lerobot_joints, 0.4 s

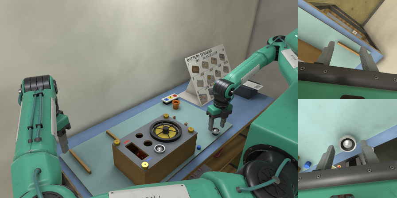R joints 109 51 -119 135 -92 71 102, 399 -203 56, 0 0 -100, -35 -94 0, 58. L joints 110 63 -100 88 99 -99 -42, 602 463 222, 0 -1 -100, 92 40 0, 56. Torso joints 546. Base. Camera 15 618 716, 62 -59 -51, -69 -72 0
{"right_j1.pos": 109.0, "right_j2.pos": 50.5, "right_j3.pos": -119.4, "right_j4.pos": 135.1, "right_j5.pos": -91.7, "right_j6.pos": 71.3, "right_j7.pos": 102.0, "right_grip.pos": 53, "left_j1.pos": 110.3, "left_j2.pos": 63.0, "left_j3.pos": -99.5, "left_j4.pos": 87.6, "left_j5.pos": 99.1, "left_j6.pos": -98.7, "left_j7.pos": -42.0, "left_grip.pos": 51, "t1.pos": 545.9, "forward.pos": 0.0, "left.pos": 0.0, "turn_left.pos": 0.0}

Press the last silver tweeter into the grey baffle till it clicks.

{"right_j1.pos": 107.1, "right_j2.pos": 50.3, "right_j3.pos": -120.3, "right_j4.pos": 134.9, "right_j5.pos": -94.3, "right_j6.pos": 70.3, "right_j7.pos": 102.8, "right_grip.pos": 53, "left_j1.pos": 110.3, "left_j2.pos": 63.0, "left_j3.pos": -99.5, "left_j4.pos": 87.6, "left_j5.pos": 99.1, "left_j6.pos": -98.6, "left_j7.pos": -42.0, "left_grip.pos": 51, "t1.pos": 545.9, "forward.pos": 0.1, "left.pos": -0.1, "turn_left.pos": 0.0}
